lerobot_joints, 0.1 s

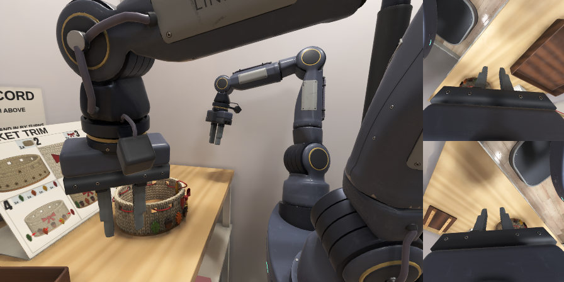R joints -26 -1 -32 103 -11 70 -54, 389 -293 180, 13 15 -98, -76 65 0, 28. L joints 12 -1 6 103 -10 69 -55, 389 292 180, 13 -16 -98, 76 65 0, 26. Torso joints 403. Base. Camera 213 520 347, 22 -95 -20, -97 -23 1
{"right_j1.pos": -25.7, "right_j2.pos": -0.9, "right_j3.pos": -31.8, "right_j4.pos": 102.7, "right_j5.pos": -11.3, "right_j6.pos": 69.7, "right_j7.pos": -54.2, "right_grip.pos": 26, "left_j1.pos": 12.3, "left_j2.pos": -1.0, "left_j3.pos": 5.7, "left_j4.pos": 102.9, "left_j5.pos": -10.3, "left_j6.pos": 69.2, "left_j7.pos": -54.9, "left_grip.pos": 24, "t1.pos": 402.7, "forward.pos": 0.0, "left.pos": 0.0, "turn_left.pos": 0.0}

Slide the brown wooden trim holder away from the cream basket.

{"done": true}
